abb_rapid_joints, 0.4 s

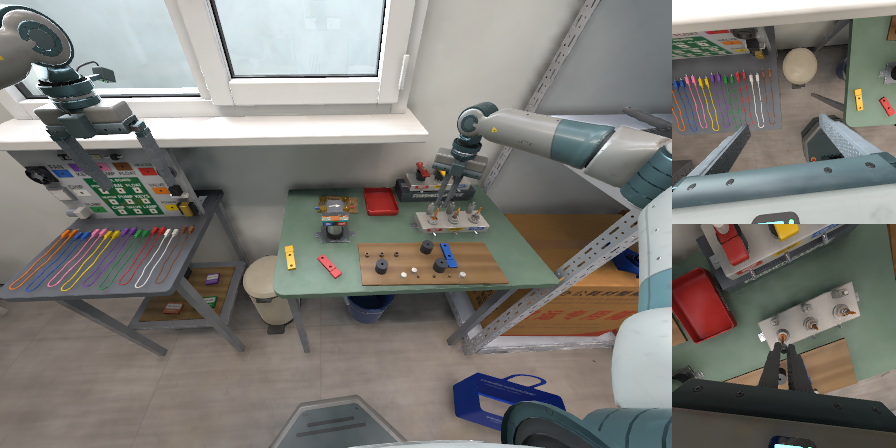R joints 96 54 -98 84 -86 87 -114, 659 -423 125, -1 0 -100, -59 -81 0, 13. L joints 110 53 -94 88 -78 102 -144, 626 395 292, 0 0 -100, 0 -100 0, 128. Torso joints 613. Base. Camera 137 -9 591, 70 -9 -71, -12 -99 0
T_ROB_R: MoveAbsJ [95.8,53.6,-98.2,84.3,-86.0,86.9,-113.6], vmax, fine, tool0;
T_ROB_R: g_MoveTo 12.6;
T_ROB_L: MoveAbsJ [110.4,52.9,-94.3,88.3,-78.1,102.2,-143.8], vmax, fine, tool0;
T_ROB_L: g_MoveTo 128.0;
Set_torso [613.3];
Set_base [0.0,0.0,0.0];

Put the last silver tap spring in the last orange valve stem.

T_ROB_R: MoveAbsJ [95.3,53.2,-98.2,83.8,-86.5,86.2,-113.6], vmax, fine, tool0;
T_ROB_R: g_MoveTo 10.7;
Set_base [-0.1,0.1,0.0];
